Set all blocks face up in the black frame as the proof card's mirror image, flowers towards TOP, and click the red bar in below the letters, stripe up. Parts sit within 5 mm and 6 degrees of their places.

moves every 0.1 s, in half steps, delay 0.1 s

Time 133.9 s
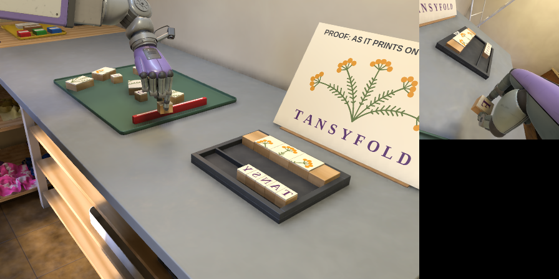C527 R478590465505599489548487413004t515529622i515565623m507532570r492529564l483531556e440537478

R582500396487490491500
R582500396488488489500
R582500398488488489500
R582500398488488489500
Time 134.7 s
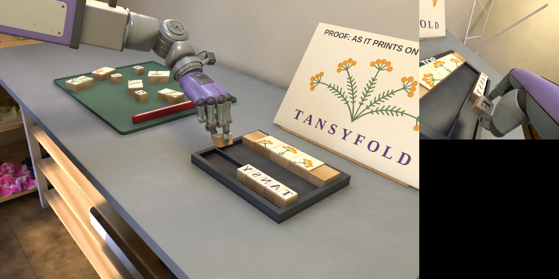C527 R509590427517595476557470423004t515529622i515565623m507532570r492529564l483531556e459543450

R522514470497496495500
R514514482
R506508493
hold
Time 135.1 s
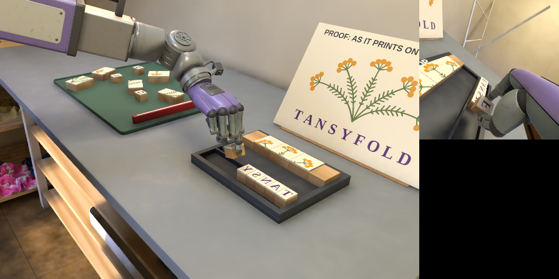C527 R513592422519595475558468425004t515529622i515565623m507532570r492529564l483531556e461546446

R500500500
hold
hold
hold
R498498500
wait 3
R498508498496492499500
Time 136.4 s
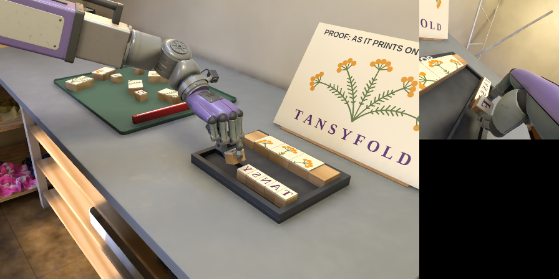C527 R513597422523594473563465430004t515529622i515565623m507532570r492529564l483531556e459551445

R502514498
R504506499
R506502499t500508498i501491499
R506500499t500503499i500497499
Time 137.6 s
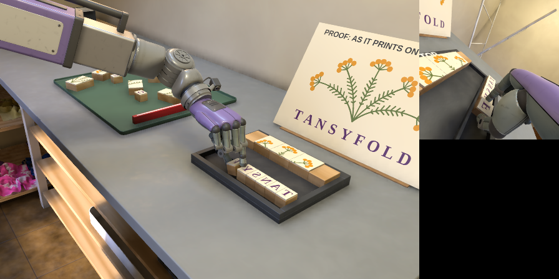C527 R514600422523594473562465430014t515523622i515571623m507532572r493529566l483530558e460553445

Rt500498500m499503508l500501509
R500496498m500501505r500501503
R500490498m500501503r500501503l500501505
R498484500m500501503r500501503l500502505
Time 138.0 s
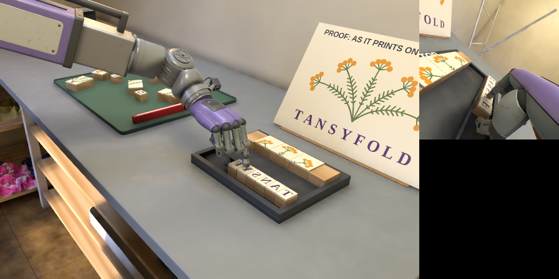C527 R515599422523594473562465430020t515520622i515575623m506534581r492530573l482531566e461553445

R494474507m500501503r499501503l500501502
R489470516502500500500m500501503r499501503l500501502
R477474534504500503500m500501503l500501502
R466482554503500505500m500501503r500500501
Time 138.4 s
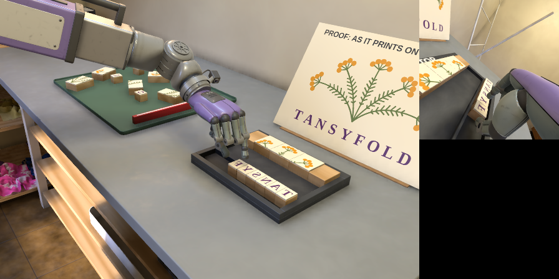C527 R513594424522594474562466430021t515520622i515575623m507535584r491531578l482532569e458548448

R454488574505500505500
R443496590507500506500
R435500601509500508500
R434500605509500508500
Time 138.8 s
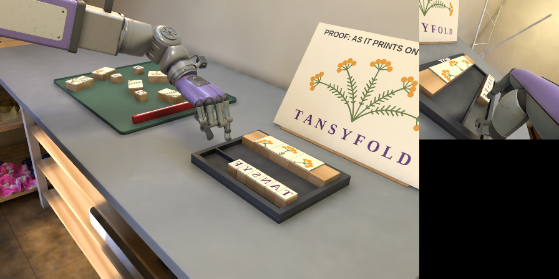C527 R503592441519596477563470429021t515520622i515575623m507536587r491531579l481533570e450545461

R433498609511500508500
R433498607511500508500
R433500607510500510500
R434500605510500510500
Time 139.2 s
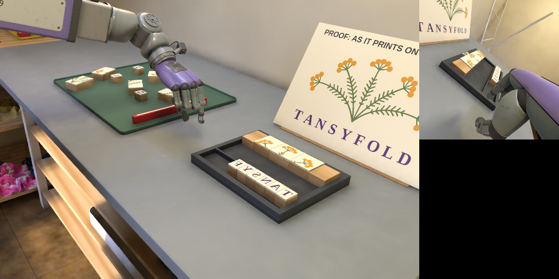C527 R489592463515598483565478427021t515520622i515575623m507536587r491531579l481533570e440542477

R431500608511500508500
R431500608511500508500
R433500609511500508500
R435500607510500510500
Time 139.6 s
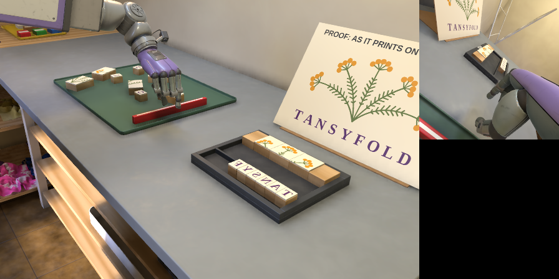C527 R474593486509599490566486426021t515520622i515575623m507536587r491531579l482533570e431540494

R433500607510500510500
R434500605509500508500
R439498598509500508500
R448500583509500508500
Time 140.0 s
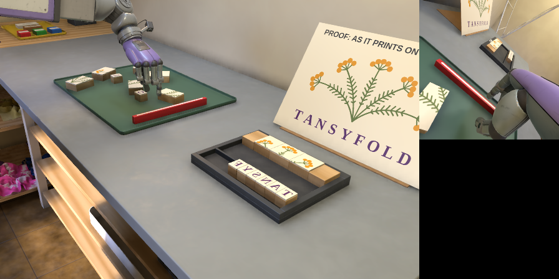C527 R460593508504600495566493425021t515520622i515575623m507536587r491531579l482533570e422538511

R460508565507500506500
R472516547505500505500
R482518529
R489516514504500503500
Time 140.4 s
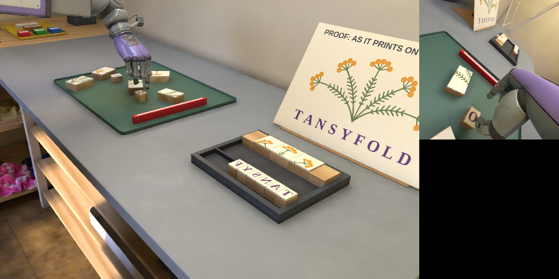C527 R452595521501600499566498425021t515520622i515575623m507536587r491531579l481533570e418540519

R495508505
hold
hold
hold
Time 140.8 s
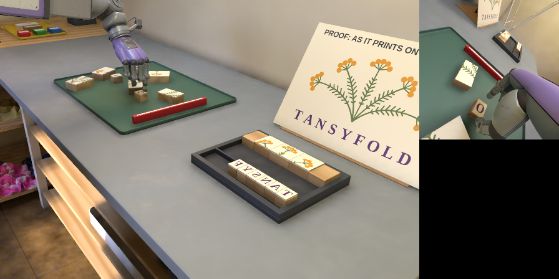C527 R451597523500600500566500425021t515520622i515575623m507536587r491531579l481533570e418541520

hold
hold
R503498496
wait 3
R502508498
R502518500
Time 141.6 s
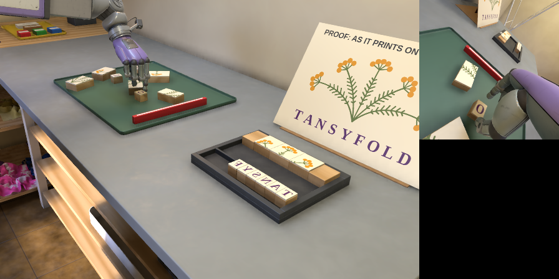C527 R452597523500600500566500425021t515520622i515575623m507536587r491531579l481533570e418541520

R502524500
R500522498t500502500i500498500
R501518496t500505500i500494500
R500512498t500508500
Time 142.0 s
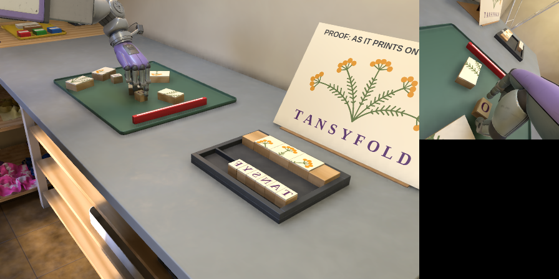C527 R452602523500600500566500425020t515520622i515574623m507536587r491531579l481533570e419545520

R500506498t500504500i500494500
Rt500504500i500494499
Rt500501500i500496500
Rt500506498i500492499m500499498r500499497l501499499
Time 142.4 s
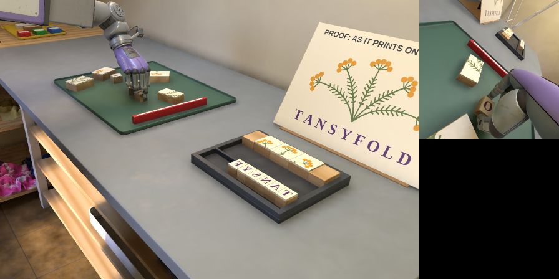C527 R452603523500600500566500425012t515525622i515569623m507536587r491531579l481533570e419546520

Rt501511496i502489498m500498496r500499496l502499496
Rt501512497i502487498m500498496r500499496
Rt501513497i502487498m500498496r500499496l502499496
R500494498m500498496r500499496l502499496
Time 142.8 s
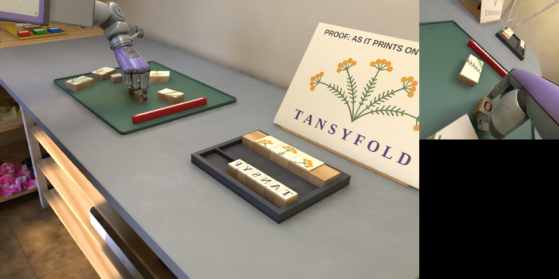C527 R452603523500600500566500425010t515526622i516567623m507534583r491530575l483531567e419546520

R500490498m500498496r500499496l501499496
R500482498i501489498m500499496r500499496l501499496
R500472498m500499496r500499496l501500496
R506464493500498500500m500499496r500499496
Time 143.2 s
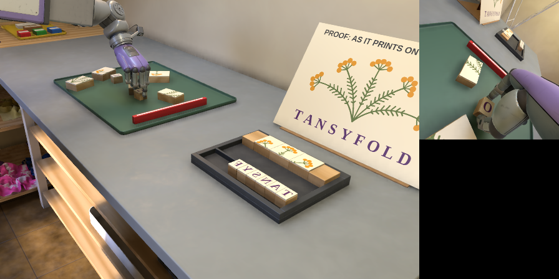C527 R452601523500600500566500425010t515525622i515566623m507533578r492529571l484530562e419543520

R513462486500494500500m500499496r500499496l500500498
R528464473500488500500m500499496r500499496l500500498
R545468458500480500500
R563472439500470500500m500500497r500500496l500501499
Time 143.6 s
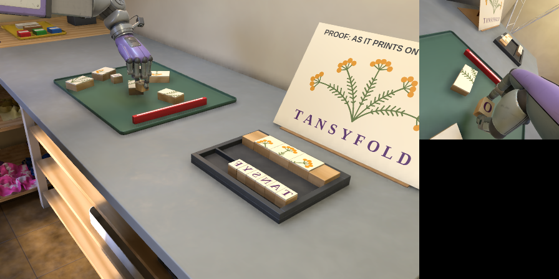C527 R456593520500600500571500429009t515525622i515566623m507531574r492528568l483530558e422537514

R577476424500462500500
R583484411500456498500
R585492405500452498500m500501498r500501497
R582498400500452498500
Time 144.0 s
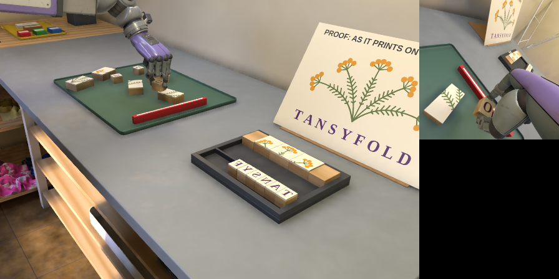C527 R472590504499600500588500452009t515525622i515566623m507532572r492528565l483531557e431534492

R578498397500452498500
R572498396500452498500
R569498392500452498500
R565500391500452498500
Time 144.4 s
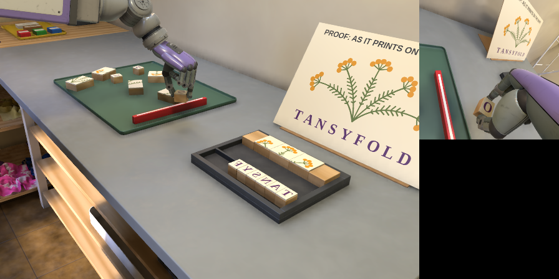C527 R488589483499600499599501485010t515525622i515566623m507533570r492529564l483531557e441534467

R562500388502452498500
R556498387500452498500
R552498384500454498500
R546498383500454498500
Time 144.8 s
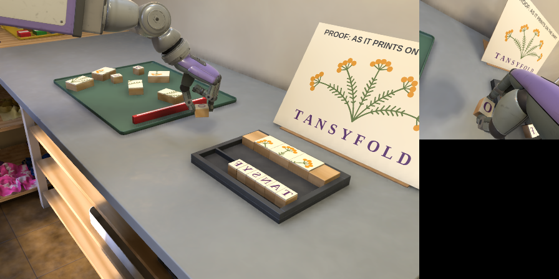C527 R500589460499600500598501519010t515525622i515566623m507533570r492529564l483531557e452534441

R542500384500454498500
R534498393500456498500
R528500404500462498500
R519508426498470498500
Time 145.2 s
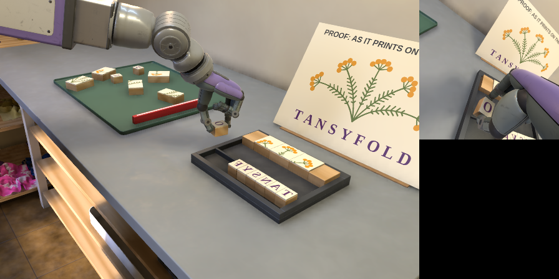C527 R508589437500600501587500549010t515525622i515566623m507533570r492529564l483531557e462534417

R513516446498478500500
R507516467498486502500
R502514478500492502500
R500508490
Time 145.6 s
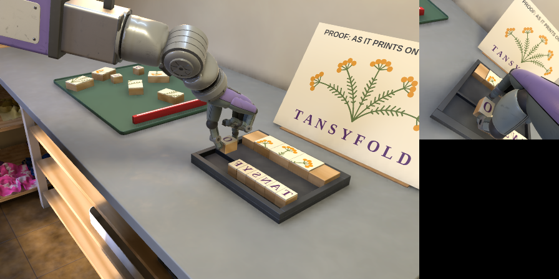C527 R511592427500600500579500561010t515525622i515566623m507533570r492529564l483531557e467537408

hold
hold
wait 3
R498500502
hold
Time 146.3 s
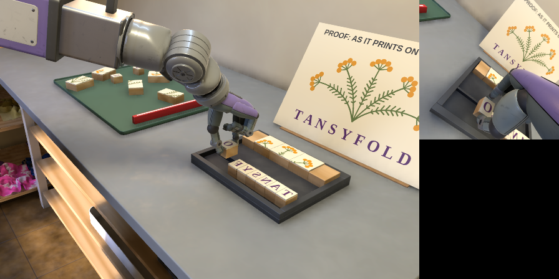C527 R511593426500600500579500561010t515525622i515566623m507533570r492529564l483531557e467537408

hold
hold
R500508500
R502518502498502500500
R502524502
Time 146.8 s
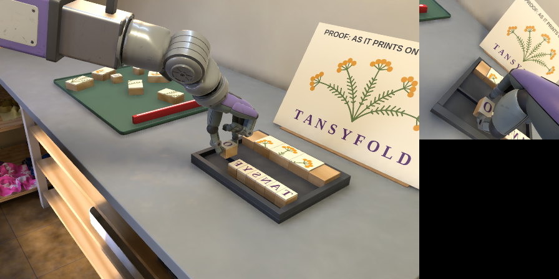C527 R511595426500600500579500561010t515525622i515566623m507533570r492529564l483531557e467539408

R502526500
R500522500
R500514500
R504506499
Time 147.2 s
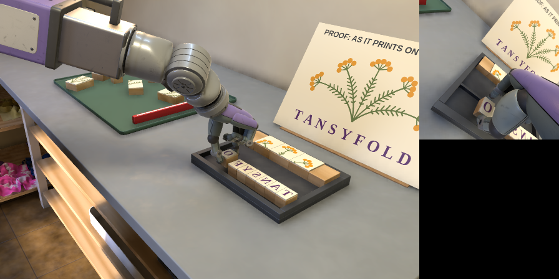C527 R511600427500600499579501561010t515525622i515566623m507533570r492529564l483531557e467543409

R508504500t501511497i501492499
Rt500504499i500497499r500500499l501500500
R504500501t500499500i500501500r500500501l501500500
Rr499500500l500500501
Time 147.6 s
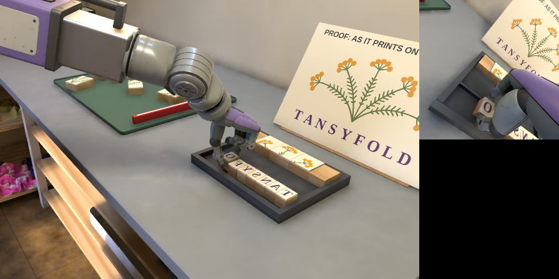C527 R512601427500600499579501561011t515524622i515566623m507533570r492529564l483531556e469543409

Ri500502500r500500499l500500501
Rt500501500r500500499
Rt500498499i500504500
Rt500495499i500508500m500500504r500500503l500500503
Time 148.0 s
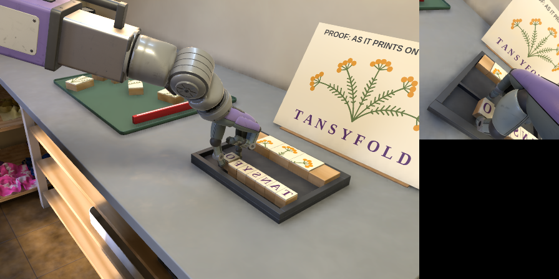C527 R513601427500600499579501561014t515522622i515568623m507533570r492529565l483531557e469543409

Rt500493499i500508500m500500507r499501507l500500505
Rt500496500m500502511r499501505l500501510
Rt500499501m500502507r500501503l500500506
R498496500t500502501m500501505r500501503
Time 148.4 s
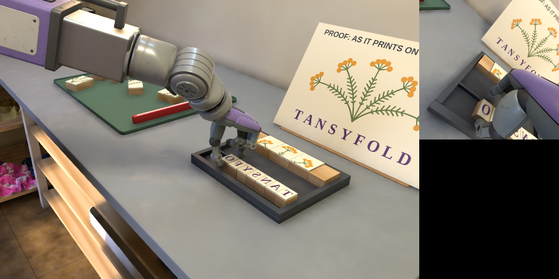C527 R513601427500600499579501561023t515516622i515576623m507533579r492530571l483531563e469543409

R498490500t500502500m500501503r500501503l500500505
R498484502t500502500m499501503
R496474507m499501503r500501503
R494468519m500501503r500501503l500501502
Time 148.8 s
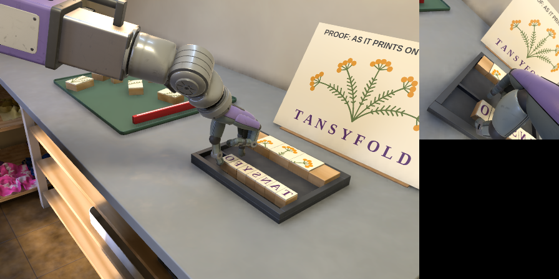C527 R513598427500600499580501561022t515518622i515576623m506535583r492531575l482531568e468541409

R485470542m500501503l500501502
R475476564m500501503
R466484587l500501502
R458494604m500501501
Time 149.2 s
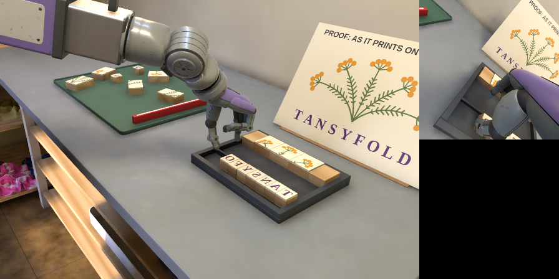C527 R509593437500600499580501561022t515519622i515576623m506536586r492532578l482532570e464536419

R453498613502502498500
R447500618
R445498617
R444498617
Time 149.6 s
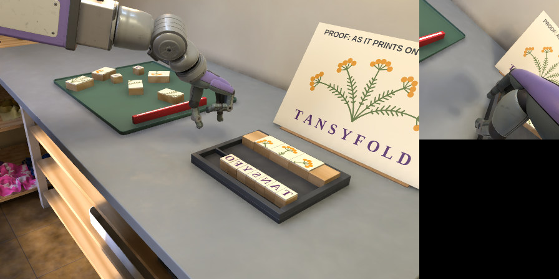C527 R499593461500600499580500560023t515519622i515576623m506536587r492532578l482532571e454536439

R440498614
R439500610502502500500
R436500612
R435500609
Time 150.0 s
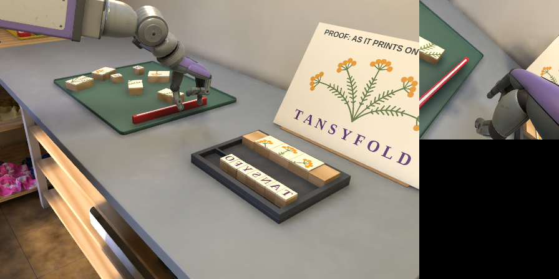C527 R487593485501600499581500559023t515519622i515576623m506536587r492532578l482532571e443536458

R431498608
R429498606
R428498604
R426500603502502502500
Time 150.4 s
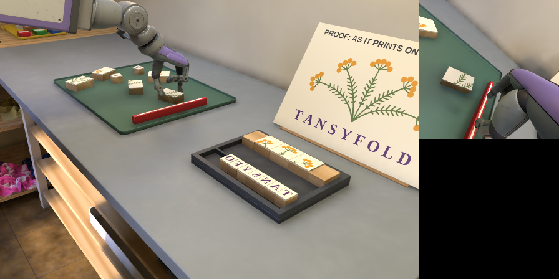C527 R472592508501600499581500559023t515519622i515576623m506536587r492532578l482532571e431536476

R424500601
R422498601
R419498598502500500500
R417498595
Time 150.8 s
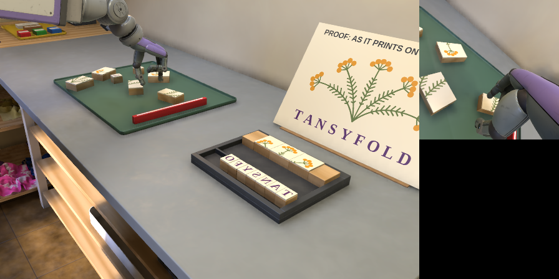C527 R456593530500600499582500558023t515519622i515576623m506536587r492532578l482532571e418536494

R416498593
R414498593
R420500584502502500500
R431502570
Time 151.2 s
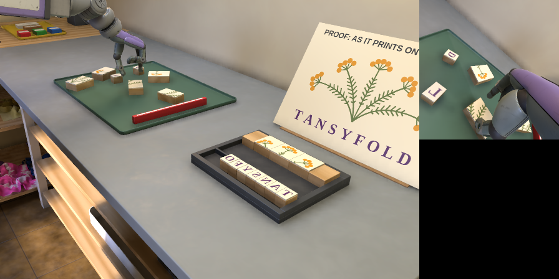C527 R438593549501600500582500558023t515519622i515576623m506536587r492532578l482532571e405537510

R445508552
R460516537
R475518523
R485514513
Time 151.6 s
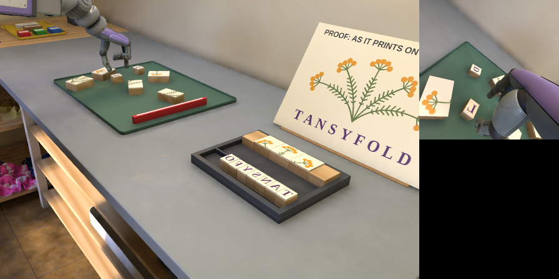C527 R428595560501600500582500557023t515519622i515576623m506536587r492532578l482532571e398540519

R493506505
hold
hold
hold
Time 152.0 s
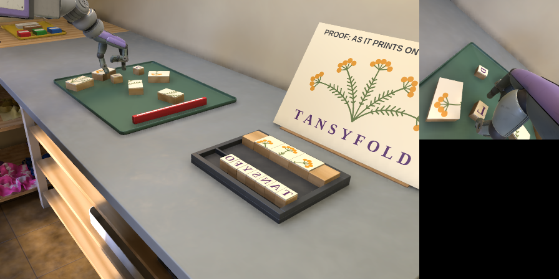C527 R426597561500600500582500557023t515519622i515576623m506536587r492532578l482532571e397540519

hold
hold
R503498496
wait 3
R500506498
R500516498
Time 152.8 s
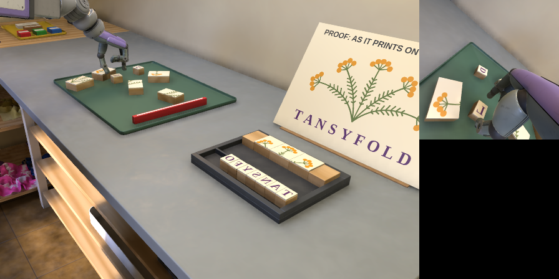C527 R427597561500600500582500557023t515519622i515576623m506536587r492532578l482532571e397541519

R500522498
R500522498t500502500i500499500
R500518498t500505500i500495500
R500512498t500509500i500492500
